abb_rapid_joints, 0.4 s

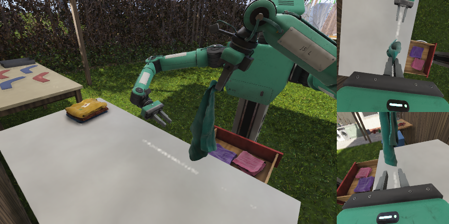R joints 66 62 -79 95 148 -55 -87, 578 -215 1013, 0 93 -36, 100 0 0, 30. L joints 96 21 -63 86 100 -103 -20, 597 21 1265, 1 -30 -96, -100 -1 -1, 6. Torso joints 680. Base. Camera 1111 225 1461, -68 -55 -49, -64 77 3
T_ROB_R: MoveAbsJ [65.6,61.7,-79.3,95.3,148.5,-55.1,-87.2], vmax, fine, tool0;
T_ROB_R: g_MoveTo 30.3;
T_ROB_L: MoveAbsJ [95.5,20.8,-63.2,86.2,99.7,-102.6,-20.1], vmax, fine, tool0;
T_ROB_L: g_MoveTo 5.8;
Set_torso [680.1];
Set_base [0.0,0.0,0.0];

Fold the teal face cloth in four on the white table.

T_ROB_L: MoveAbsJ [95.4,20.9,-63.1,86.1,99.9,-102.6,-20.1], vmax, fine, tool0;
T_ROB_L: g_MoveTo 7.3;
Set_base [0.1,0.0,0.0];
